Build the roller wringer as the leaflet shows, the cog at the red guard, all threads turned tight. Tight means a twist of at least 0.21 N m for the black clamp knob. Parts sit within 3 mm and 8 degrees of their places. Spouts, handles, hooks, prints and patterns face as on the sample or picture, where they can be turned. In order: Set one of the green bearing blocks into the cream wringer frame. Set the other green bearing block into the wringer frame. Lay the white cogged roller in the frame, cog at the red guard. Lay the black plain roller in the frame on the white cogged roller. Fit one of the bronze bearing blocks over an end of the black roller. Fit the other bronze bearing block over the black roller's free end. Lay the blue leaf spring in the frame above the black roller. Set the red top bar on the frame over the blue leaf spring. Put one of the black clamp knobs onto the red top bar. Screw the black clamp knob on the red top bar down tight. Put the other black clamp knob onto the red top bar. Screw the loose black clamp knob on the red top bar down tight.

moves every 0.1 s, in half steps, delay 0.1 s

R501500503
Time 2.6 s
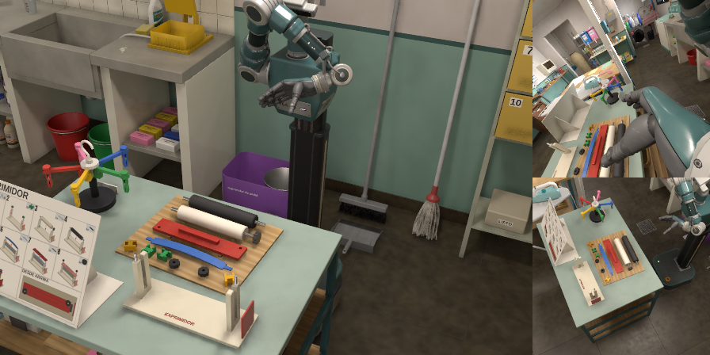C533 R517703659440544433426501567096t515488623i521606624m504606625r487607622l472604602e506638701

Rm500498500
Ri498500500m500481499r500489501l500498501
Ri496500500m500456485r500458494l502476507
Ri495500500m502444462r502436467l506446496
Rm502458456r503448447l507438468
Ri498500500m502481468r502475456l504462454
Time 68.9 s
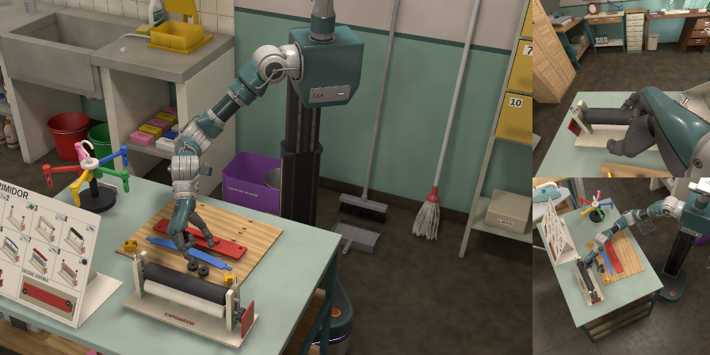C533 R467747542550578463436505424035t515513624i515581625m506543575r490540566l478539559e453734658

R550522553503530499500t500498500i500499500r500499500
R546532552500530500500t500501500i500499500
R541542548497530501500t501510498i501487498m500500499r500500499l501501499
R534552541495530502500t500501500i500499500m500500501r500501500l501500500
R527560532494530504500t500507499i500493499m501500500r500501499
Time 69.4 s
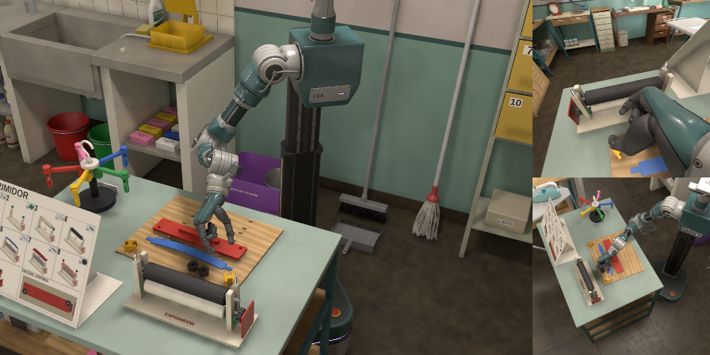C533 R478754555537578450416505445023t515520624i516572625m506543573r490540566l478539559e465747668

R521562524494530504500t499495501i499507501m500500501r500500501l500500501
R516560516496528505500e562532521
R510552508499524504500e547522510
R505538504499518502500
R501520503500510500500
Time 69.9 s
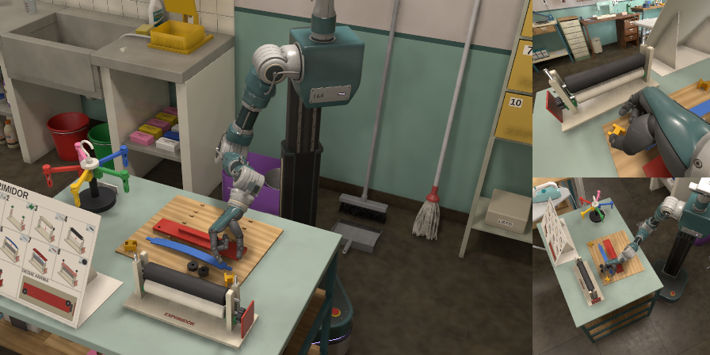C533 R482770560520577439405500469024t515520624i515574625m506543574r490540566l479539560e483757676

R501508503
R501500503
hold
hold
R502510501502502501500
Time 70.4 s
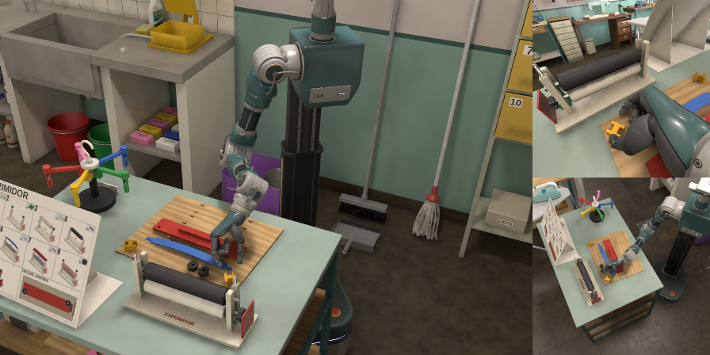C533 R482773560517577439404500473025t515520624i515574625m506543574r490540566l479539560e485758676

R500520500504504501500
R499528502504504499500
R499530502
R499530502
R501524503
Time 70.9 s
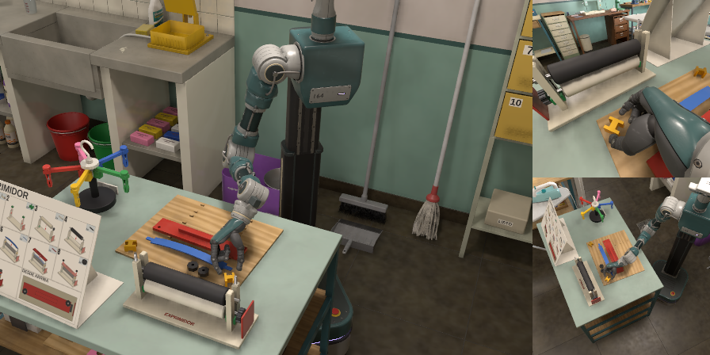C533 R482780560516579440403501476025t515520624i515574625m506543574r490540566l479539560e487758676

R503512503
hold
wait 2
R500500500t500505500i499496500
R498502499
Rt500505500i500495500
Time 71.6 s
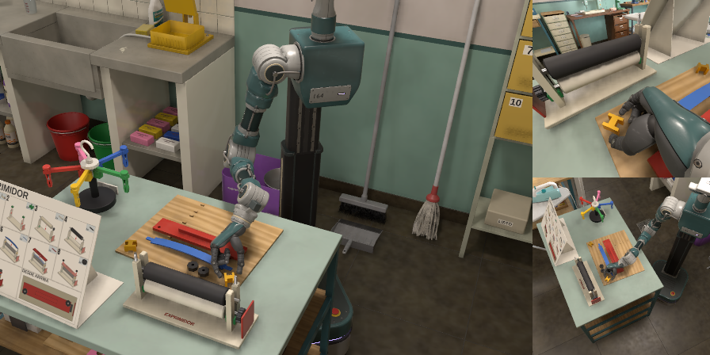C533 R482783560516579440403501476024t515520624i515574625m506543574r490540566l479539560e488759676

Rt500504500i500495500
Rt500504500i500495500
Ri500495500
Rt500504500i500495500
Rt500501500i500497500
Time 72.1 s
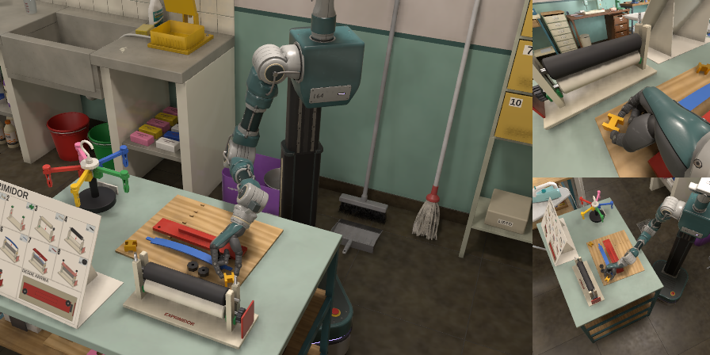C533 R481783560516579440403501476014t515527625i515567626m506543574r490540566l479539560e488759676

Rt501506498i501494498m500500499r500500498l500500499
Rt501510497i502490497m500500497r500500497l500500497
Rt501511497i502489497l501500497
Ri501489497m500500497r500500497
Rm500500497r500500497l501501497
Rt501511498m500500497
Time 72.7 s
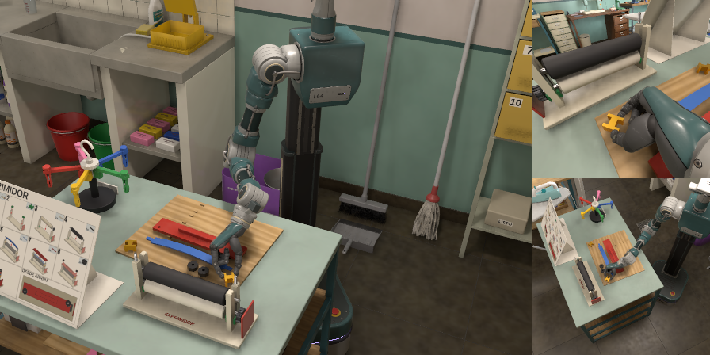C533 R481783560516579440403501476012t515528624i515566625m506543571r490540563l479539557e488759676

Rm500500497r500500497
R501496503m500500497r500500497l500500498
R501482503e491496497
R502466501m500500497r500501497l500500498e488496492
R499454496500504500500e494498479
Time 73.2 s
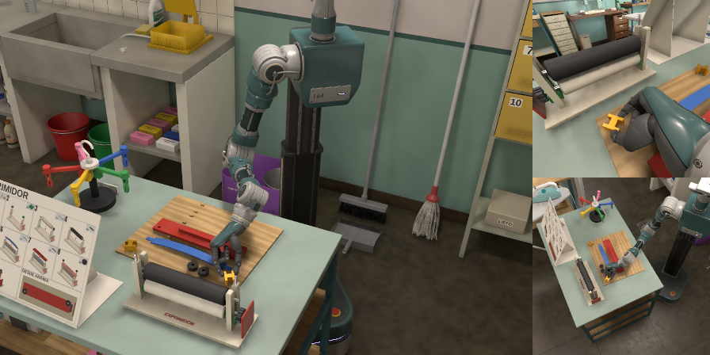C533 R482781560516579440403501476012t515528624i515566625m506543566r491540559l479540553e488758676

R496446488503510499500e503500461
R490436469506516496500m500501498r499501499l500501499e511496430
R485426451508522494500e517490402
R488422441509524492500e521482384
R494420437506524494500m500501499r500501499l500501499e526472382
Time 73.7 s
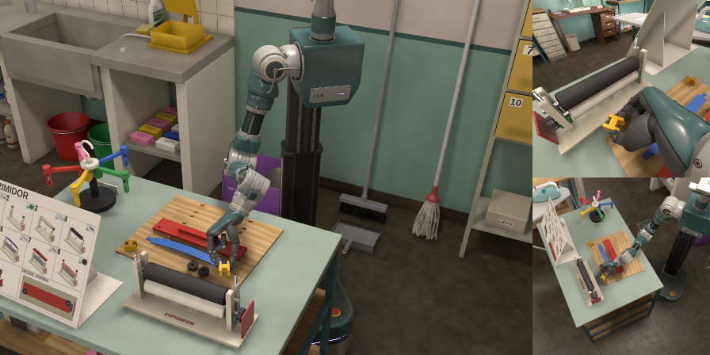C533 R479765551510581442401505490013t515528624i515566625m506544563r490542557l478541552e489757661

R501418435503526497500e529462383
R508420435500526500500e531454390
R514422433497524503500e535448398
R523426434496524505500e539444405
R532436437493526508500e542442415
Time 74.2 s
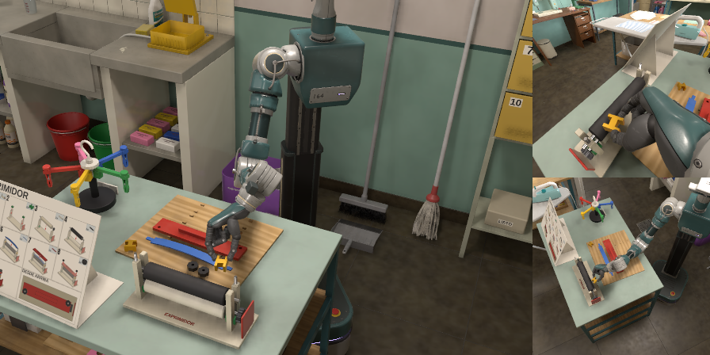C533 R480744532498581442401507513013t515528624i515566625m506545562r490542556l478542551e498747631

R539452442492524510500
R534476457495520509500
R526502475496516505500
R514520490497512503500
R507524498497508501500
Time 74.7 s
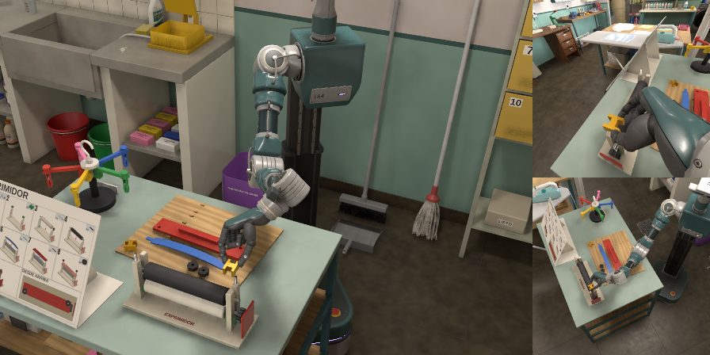C533 R487738520481578441405501532013t515528624i515566625m506545562r490542556l478542551e509735615

R504516501
R501506503
R501498503500500500500
hold
R503498503
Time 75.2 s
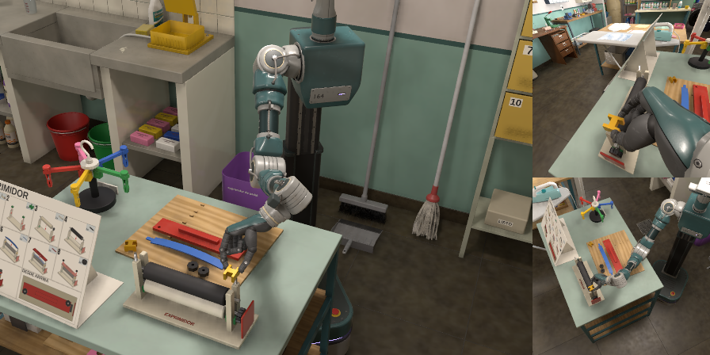C533 R487741519479578441406501535013t515528624i515566625m506545562r490542556l478542551e510735615

R504506506495500502500
R506514506490500505500
R505522504490500505500
R503528503493500502500
R503528503496500501500
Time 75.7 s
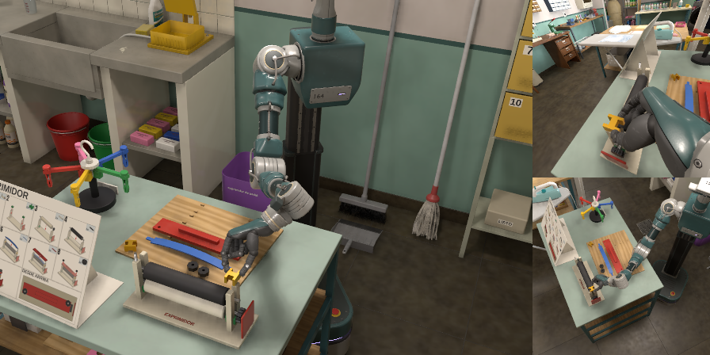C533 R488745519477574436406500534013t515528624i515566625m506545562r490542556l478542551e510737618

R503526503
R501522503
R501520504
R501520504
R501522504
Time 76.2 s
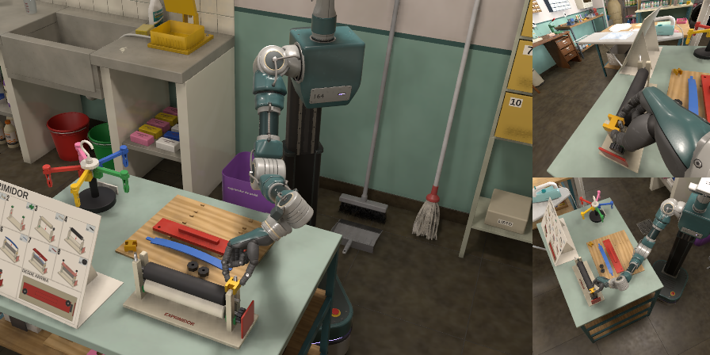C533 R488752519477573436406501534013t515528624i515566625m506545562r490542556l478542551e510740620

R501520503
R501518503
R503510503
hold
hold
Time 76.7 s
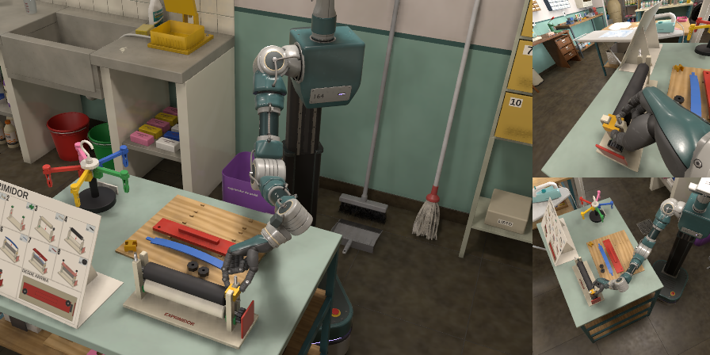C533 R488757519477573436406501534013t515528624i515566625m506545562r490542556l478542551e511741621

hold
Rt501506499i501495499
R501498504t500501500i500499500
Rt500499500i500501500
Rt500498500i500502500
Rt500498500i500502500
Rt500494500i500506500m500499503r500499502l500499502
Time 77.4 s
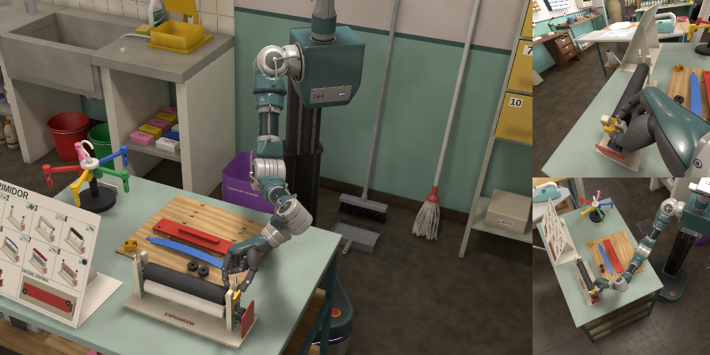C533 R488757520477573435406501534016t515526625i515568625m506545562r490542556l478542551e511741621

Rt500494500i500506500m500498507r500499504l500499503
Rm500499508l501498506
Rm500499507r500499506l500499504
Rm500500505r500499505l500500503
R501488503r500499504l500500502
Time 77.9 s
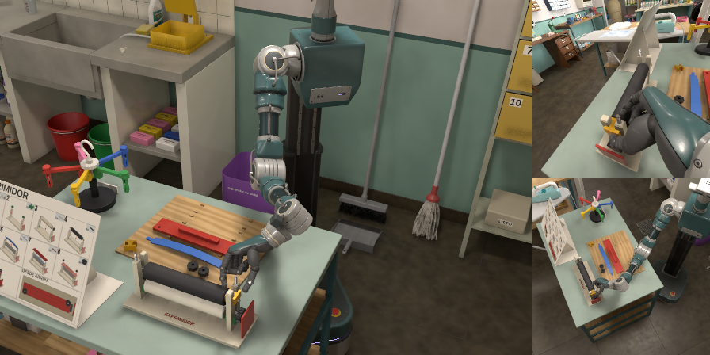C533 R488757520477573436406501534024t515520625i515574625m506543571r490541562l478540556e511741621

R501474503500498500500
R497460508502490501500m500501501r500500502e481498500
R488452515503478503500l500500501e464508513
R476452528504470506500m500500501e450518527
R464456543504466506500e437524542
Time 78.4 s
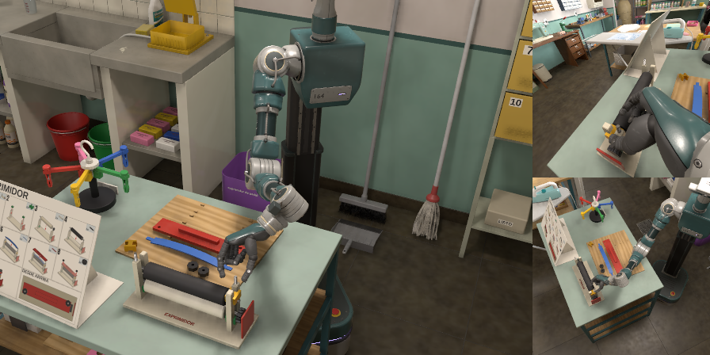C533 R486748521483574435403499524025t515520625i515575625m506544574r490540566l478540558e507742622

R454462554504464506500
R445470562504464508500l501499501
R440480564504464508500
R437486565504464506500
R434492568504464506500e409502585
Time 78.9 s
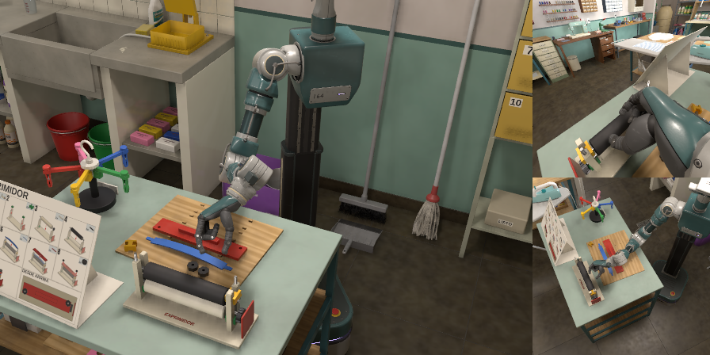C533 R472740536501576435401493490025t515520625i515575625m506543574r490540566l479539559e487748638

R432498568504464506500e409492593
R432502568504466506500e418486597
R431506565502466505500
R431510565504464506500
R432512563505464504500
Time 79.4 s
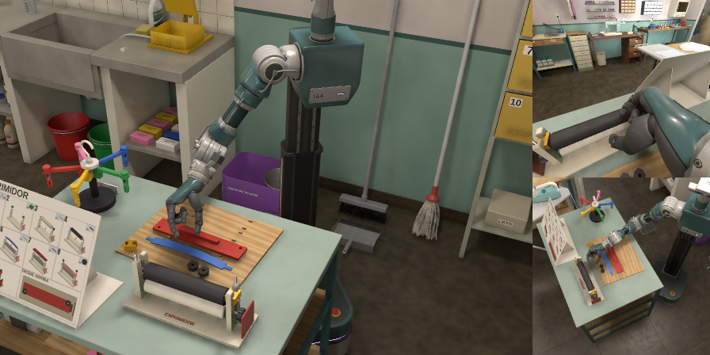C533 R454741554518579442410489457025t515520625i515575625m506543574r490540566l479539559e465746663

R432516561505464504500
R434520558505464504500
R434520556507464504500
R435524554507466504500
R438526553507466504500
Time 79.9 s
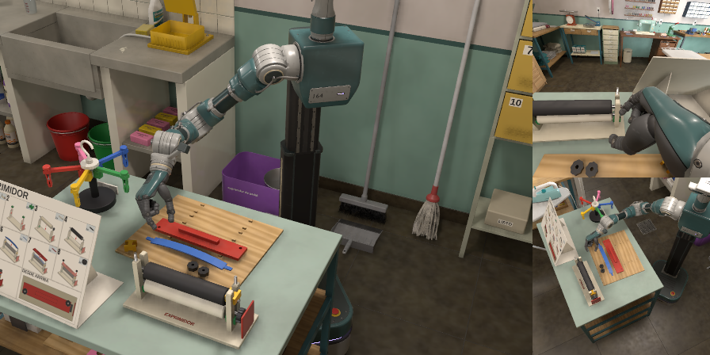C533 R436746570532584456431489429025t515520625i515575625m506543574r490540566l479539559e451735686

R439530549507464504500
R442532546507464504500
R445534543507464504500
R447536539506464506500
R449540538506464506500
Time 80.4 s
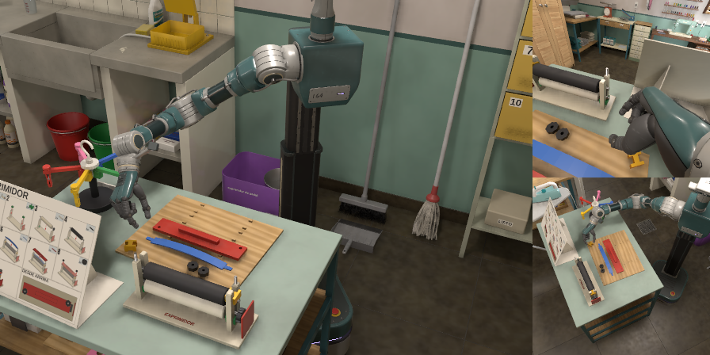C533 R419755583541587474458493409025t515520625i515575625m506543574r490540566l479539559e445726692

R454544535506464506500
R458546530508464507500
R464548524508464507500
R473548518506466506500
R483542511504472506500
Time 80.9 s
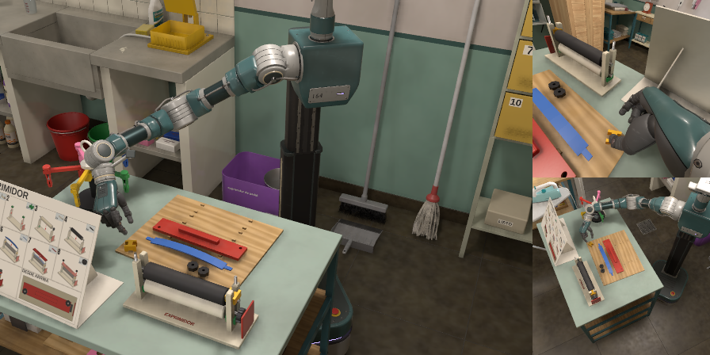C533 R407767592542590494491498400025t515520625i515575625m506543574r490540566l479539559e440722682

R494530506504480506500
R501516504503488503500
R503506503
hold
hold
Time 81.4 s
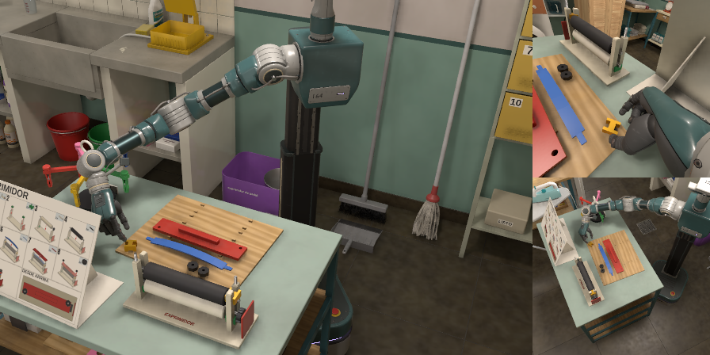C533 R405773593541591502504500400025t515520625i515575625m506543574r490540566l479539559e439720674

R503506497501500503500
R503516492503498503500
R503526492
R503530497501500503500
R504528501
R505520504
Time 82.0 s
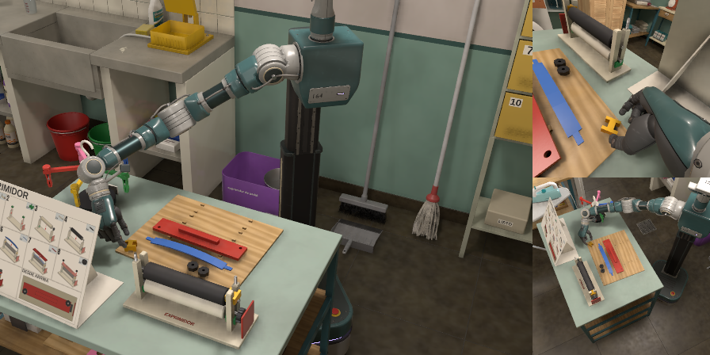C533 R405779592539592503505502400025t515520625i515575625m506543574r490540566l479539559e440720670

R505510504
hold
R504498501
hold
Rt500503500i500497500
Rt500506500i500495500
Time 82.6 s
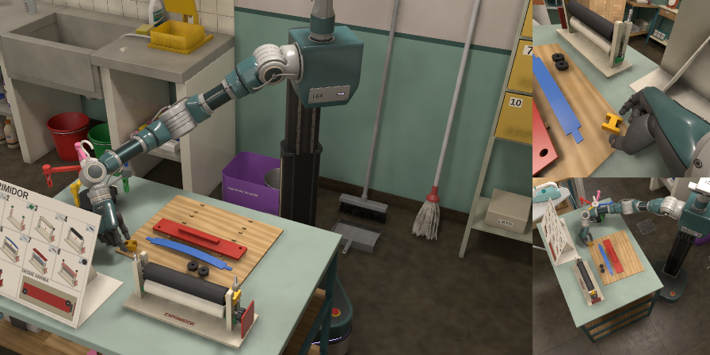C533 R405782592539592503505502400025t515520625i515575625m506543574r490540566l479539559e441722669

Ri500495500
Rt500505500i500495500
Rt500505500i500495500
Ri500495500
Rt501500500i500494500
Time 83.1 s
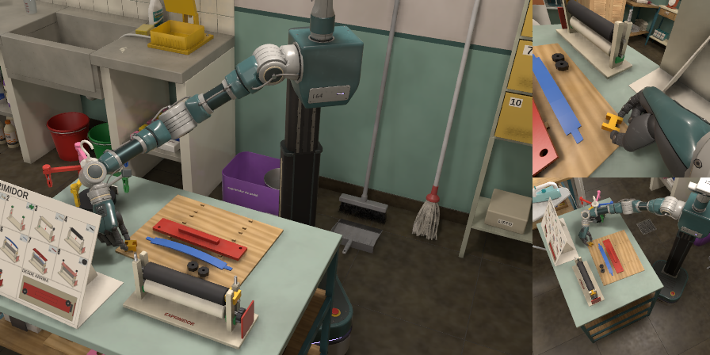C533 R405782592539592503505502400014t515527625i515568626m506543574r490540566l479539559e441722669

Rt500503499i500496499
Rt501508498i501492498m500500498r500500498l500500498
Rt501514496i502490496m500500497r500500497
Ri502490497m500500497l501500497
Rt501513497i502489497m500500497r500500497
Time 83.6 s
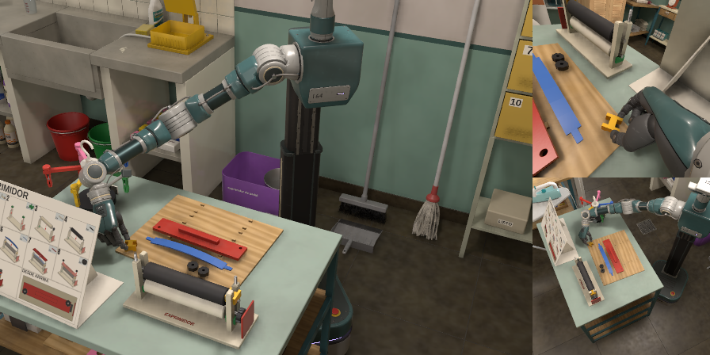C533 R405782592539592503505502400012t515528624i515566625m506543572r490540564l479539558e441722669

Ri501488497m500500497r500500497l501501497
Rm500500497
Rm500500497r500500497l500500498
R503494503m500500497l500500498
R503480503m500500497r500501497l500500498
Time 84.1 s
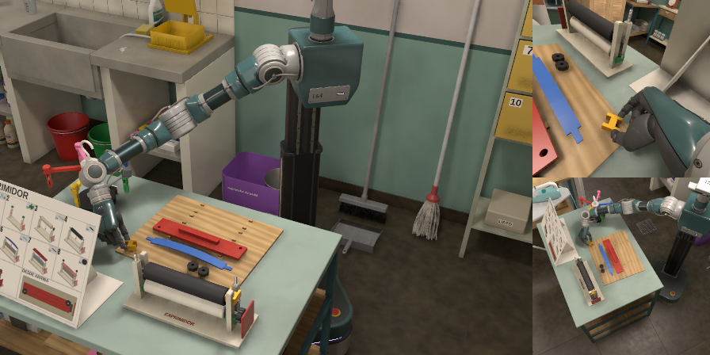C533 R405782592539592503505502400012t515528624i515566625m506543567r490540560l479540554e441722669

R503464503500502500500
R503458499500510500500m500501497l500501498
R506460496499520497500r499501499
R508462488499528497500e497498533
R512462479499534497500e499498534
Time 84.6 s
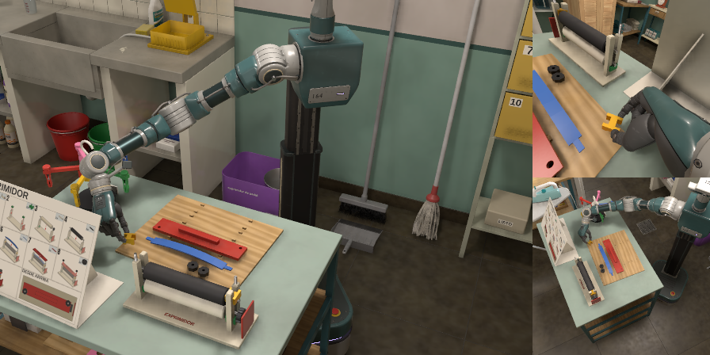C533 R405773590540592499494501400012t515528624i515566625m507544563r490541557l479541551e440721674

R514462471499538497500m500501499r500501499l500501500
R515464469499538497500
R515464467496538499500
R517464468496538499500
R519466469499538497500
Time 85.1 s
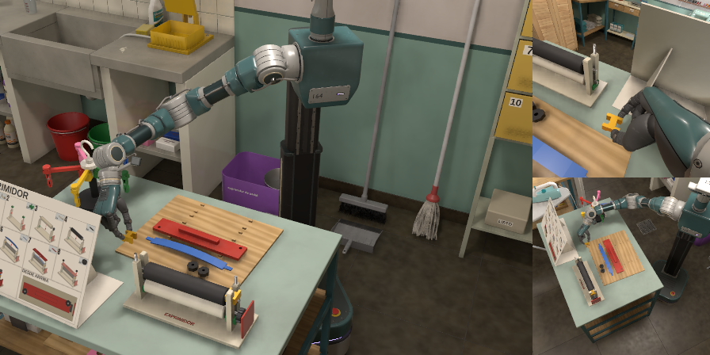C533 R408764581538591484460500408013t515528624i515566625m507545562r490542556l478542551e440720683

R519468469499536497500
R519468469498536499500
R519468469498538499500
R519468469498538499500
R521470469501538498500
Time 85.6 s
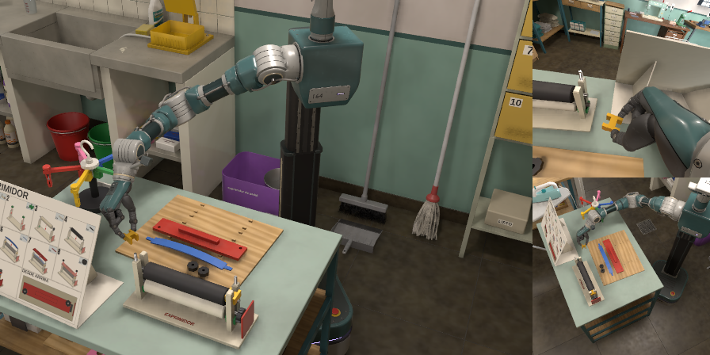C533 R413756572530591470431499427013t515528624i515566625m507545562r490542556l478542551e439719684

R520470471501538498500
R520470471500538500500
R520472473502536501500
R520472473503536499500
R519474475501538498500e493482451
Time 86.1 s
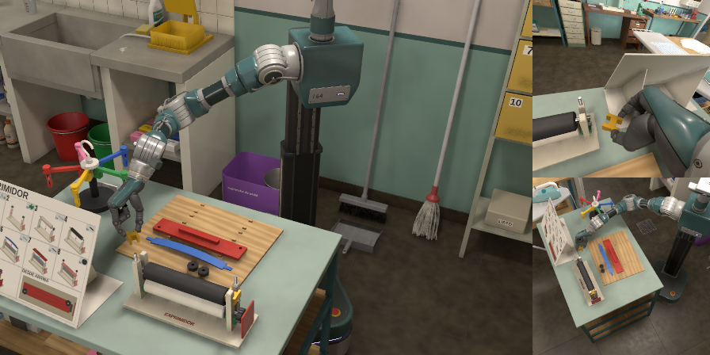C533 R417748563518591463411499455013t515528624i515566625m507545562r490542556l478542551e439719676

R521474476500538500500
R521474476502538501500
R521476476503538499500
R519478477501536498500
R518478479501536498500
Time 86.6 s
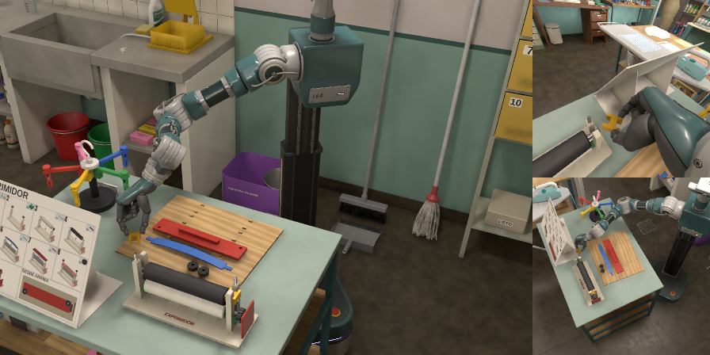C533 R422742556504591459401500490013t515528624i515566625m507545562r490542556l478542551e438714662

R519480481503536499500
R519482481503536499500
R519486481501538498500
R517492481500536500500
R515500486500534500500
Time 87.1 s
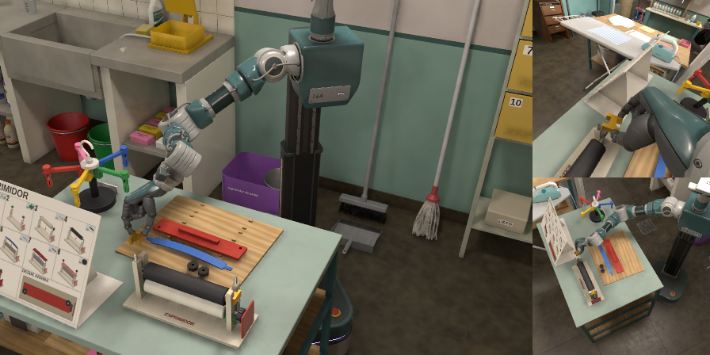C533 R425738550491592461403501525013t515528624i515566625m507545562r490542556l478542551e444715644

R511506491500532500500
R508510496500524500500t500512497r500501499
R506512502500514500500
R502508505
hold
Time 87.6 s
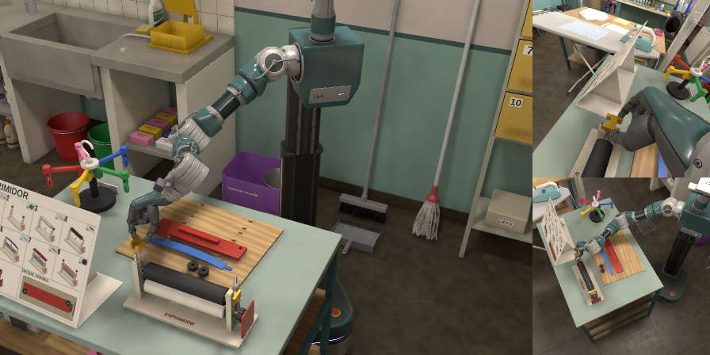C533 R427741548482592464411501546013t514528624i515566625m507545562r490543556l478542551e452718634

hold
hold
R503504499495500502500
R503510499490500505500
R502518501492500504500
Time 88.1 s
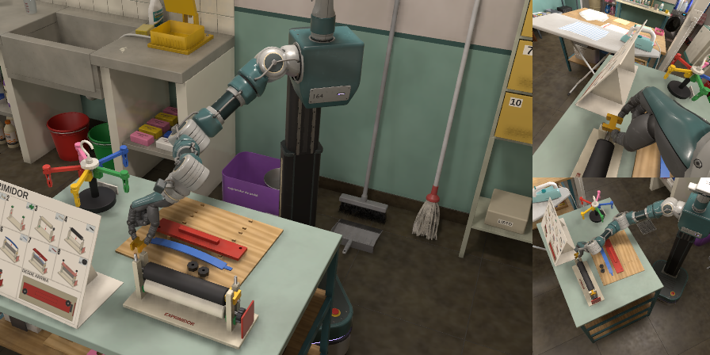C533 R427742547482591462411501545013t514528624i515566625m507545562r490543556l478542551e453719634

R501522503495500502500e500506506
R501524503e501504504
R501522503e501506503
R501520503e504508501
R501518503e504506501
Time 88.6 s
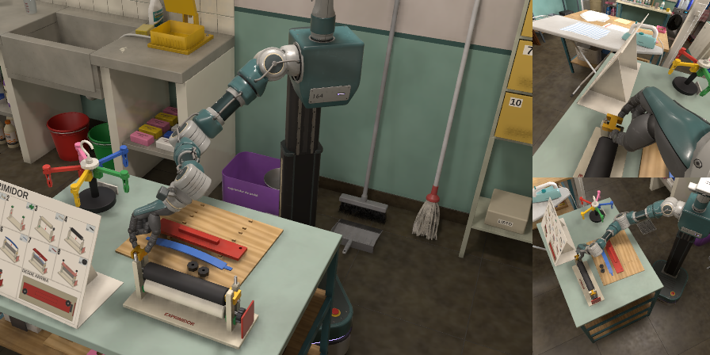C533 R427749547480589459411501545013t514528624i515566625m507545562r490543556l478542551e453721636

R501518503
R502522505
R503522503
R503518503
R503510503
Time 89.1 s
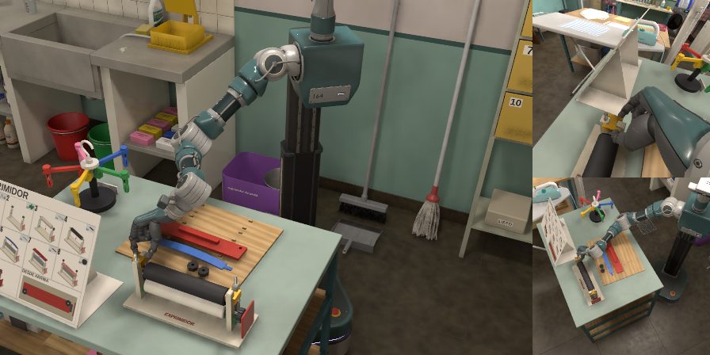C533 R427755547480589459411501545013t514528624i515566625m507545562r490543556l478542551e454723637

hold
hold
hold
Rt501506499i501494499
Rt499500500i500499500
Rt500499500i500501500
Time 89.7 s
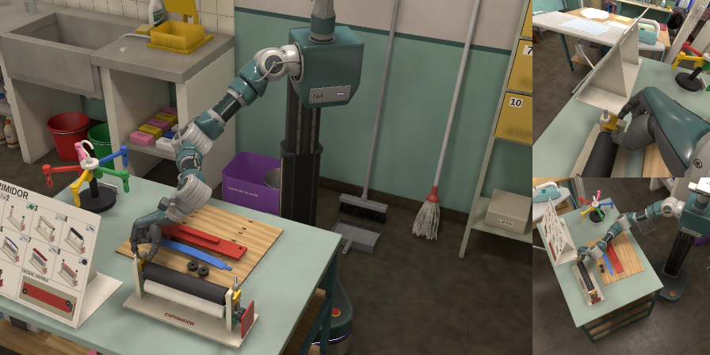C533 R427756547480589459411501545013t514528624i515567625m507545562r490543556l478542551e454724637

Rt500499500i500501500
Rt500498500i500502500
Rt501494500i500506500m500499504r500499502l500499501
Ri500505500m500498507r500498506l500500503
Rm500499508r500499505l500499504
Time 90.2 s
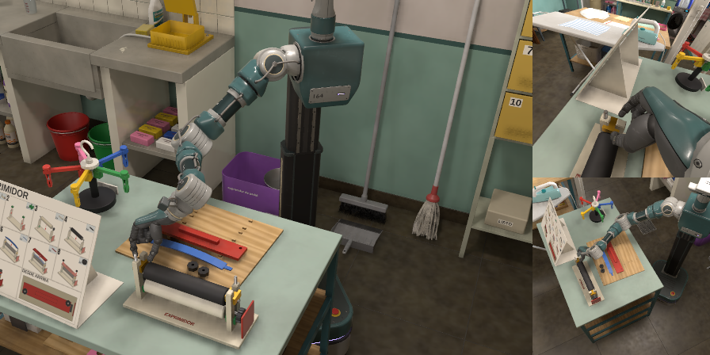C533 R427756547480589459411501545020t514524624i515571626m507545564r490542557l478541552e454724637

R501498503m500499507r500499503l501497504
Rm500500505r500500502l501498505
R501490503m500500502r500500502
R501474503500498500500m500500502r500500502
R501462504498490499500r500500502l500500502
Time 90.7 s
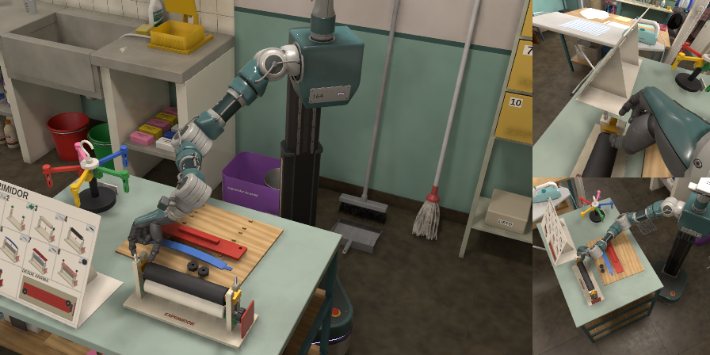C533 R427755547480589459411501545022t514521624i515573626m507543573r490541563l479539558e454723637

R500460506497478497500r500500502
R499460510498470495500r500500502
R500458513496466494500e458470543
R503458516496464492500r500499501
R504460520496462492500
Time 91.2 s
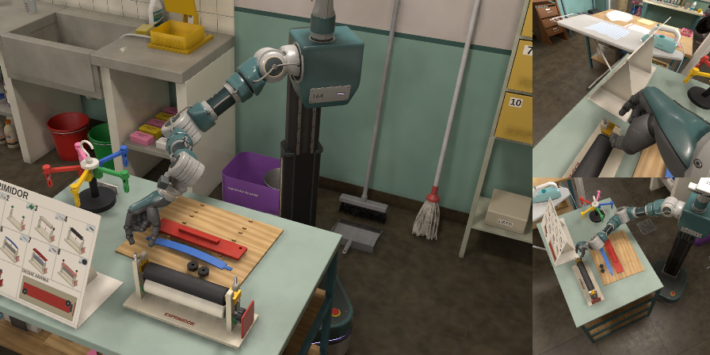C533 R427744549494589454403505523022t514521624i515573626m507543574r490541565l478539560e446718645

R506466525498462493500
R510472531499464491500
R514480534499464491500
R514490539501464492500
R517502542501462492500
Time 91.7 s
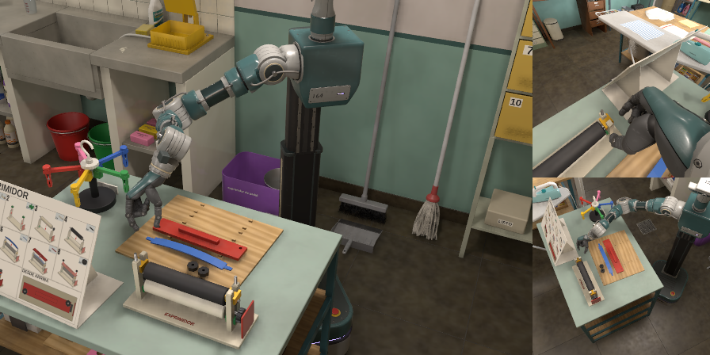C533 R430737556518588455402513488022t514521624i515573626m507543574r490540566l478539560e438713659

R520510545500462494500
R520518545499464496500
R522524546499464497500
R524532546496462499500
R527540545494462500500
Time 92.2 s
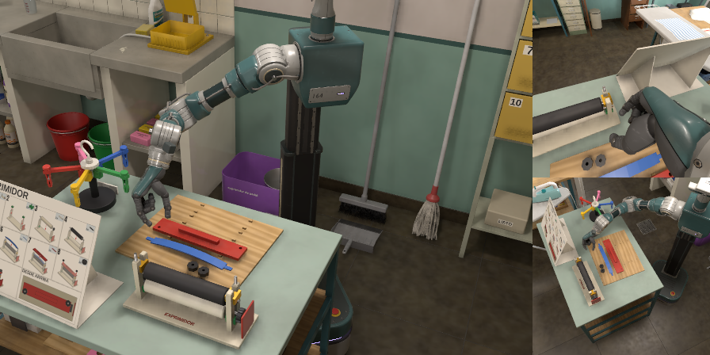C533 R436741568536586465413518455022t514521624i515573626m507543574r490540566l478539560e440721674

R529546546494464500500
R529552544491464501500
R530558542488464504500
R530564542485466506500
R529568539484468503500
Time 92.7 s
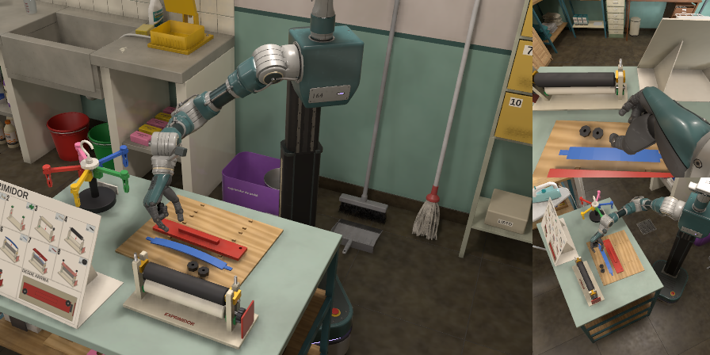C533 R444755580545585472433511426022t514521624i515573626m507543574r490540566l478539560e447730691

R528574537482470502500e529516550
R523566527484474503500
R514552515490482503500
R506532506496490501500
R504514501
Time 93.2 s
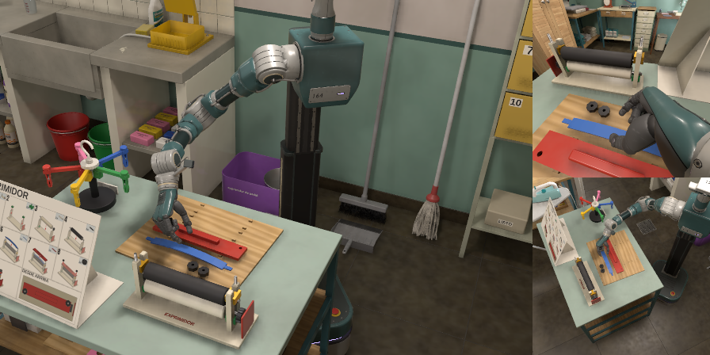C533 R449772587550582473452500412022t514521624i515573626m507543574r490540566l478539560e454734702

R502502501500498500500
hold
hold
R504512499501500503500
R507526498503500503500
